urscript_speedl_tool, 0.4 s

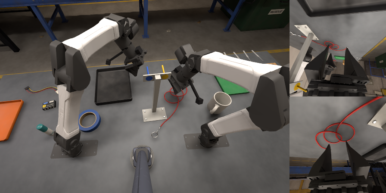R 180 565 404, -18 94 30, -81 3 -58, 47. L -46 509 490, 51 85 -13, 19 4 98, 50. Camera 632, 0 84 55, 100 0 0

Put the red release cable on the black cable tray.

speedl(in_tool([-0.011, 0.012, 0.107, -0.02, 0.00, 0.00]), a=5) # right
rq_move(96) # right
speedl(in_tool([0.000, 0.000, 0.000, 0.00, 0.00, 0.00]), a=5) # left
rq_move(86) # left
